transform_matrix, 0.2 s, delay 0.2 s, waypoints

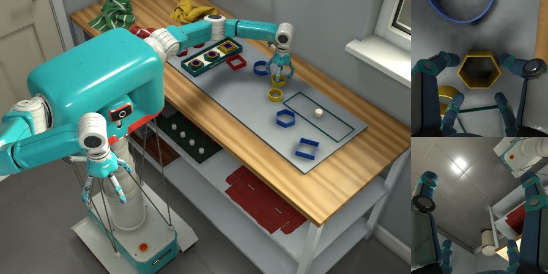R 431 -241 387, 0 0 -100, 0 100 0, 126, tips 0 -73 123, 72 0 123, 0 72 123, -72 0 123. L 216 746 60, 0 0 -100, -52 85 0, 71, tips 0 43 124, 42 0 123, 0 -42 123, -42 0 123. Base. Camera 1206 -560 1459, -50 44 -75, 67 74 -2
right matrix: -1.000 0.000 0.003 0.431 0.000 1.000 0.002 -0.241 -0.003 0.002 -1.000 0.387; gripper: 0.126; thumb: 0.000 -0.073 0.123; index: 0.072 0.000 0.123; middle: 0.000 0.072 0.123; ring: -0.072 0.000 0.123
left matrix: -0.853 -0.522 -0.005 0.216 -0.522 0.853 -0.001 0.746 0.005 0.002 -1.000 0.060; gripper: 0.071; thumb: 0.000 0.043 0.124; index: 0.042 0.000 0.123; middle: 0.000 -0.042 0.123; ring: -0.042 0.000 0.123
base: 0.000 0.000 0.000

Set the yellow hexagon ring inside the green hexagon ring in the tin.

right matrix: -1.000 0.001 -0.001 0.431 0.001 1.000 0.001 -0.241 0.001 0.001 -1.000 0.387
left matrix: -0.853 -0.522 -0.004 0.216 -0.522 0.853 -0.001 0.745 0.005 0.001 -1.000 0.039; gripper: 0.065; thumb: 0.000 0.038 0.124; index: 0.037 0.000 0.123; middle: 0.000 -0.037 0.123; ring: -0.037 0.000 0.123
